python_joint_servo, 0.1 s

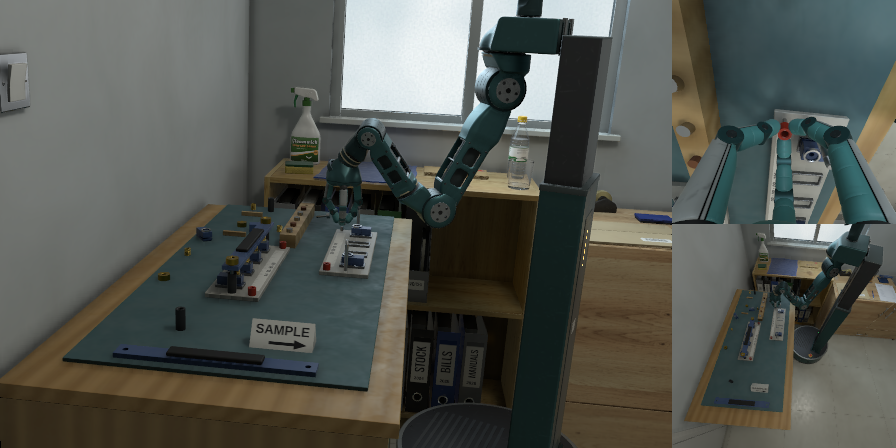R joints -35 18 125 -25 -109 -157, 417 180 904, 0 0 -100, -100 7 0, 13, tips 0 -14 153, 13 8 152, -13 7 153. Torso joints 624. Base. Camera -362 1843 1409, 42 -87 -27, -90 -44 5
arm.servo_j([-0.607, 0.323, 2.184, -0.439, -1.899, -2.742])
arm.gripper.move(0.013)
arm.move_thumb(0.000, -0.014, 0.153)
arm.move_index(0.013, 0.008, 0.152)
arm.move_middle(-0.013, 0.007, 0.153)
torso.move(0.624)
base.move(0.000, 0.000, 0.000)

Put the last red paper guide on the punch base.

arm.servo_j([-0.607, 0.308, 2.174, -0.435, -1.876, -2.731])
arm.gripper.move(0.000)
arm.move_thumb(0.000, -0.011, 0.151)
arm.move_index(0.010, 0.005, 0.150)
arm.move_middle(-0.008, 0.006, 0.151)
